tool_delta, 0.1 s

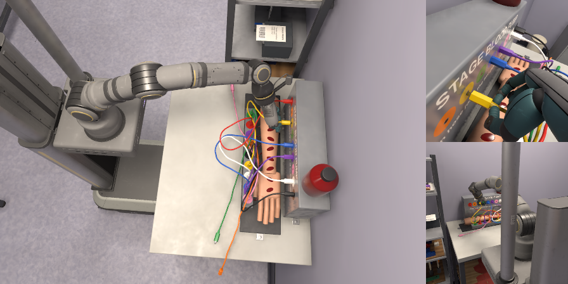R 216 928 416, 47 87 12, -7 17 -98, 0, tips 14 32 90, 16 47 92, 5 38 53. Base. Camera 1901, -1 94 35, 100 1 0

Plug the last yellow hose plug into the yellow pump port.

R502500501500500500501t502514492i502486490 B500500500
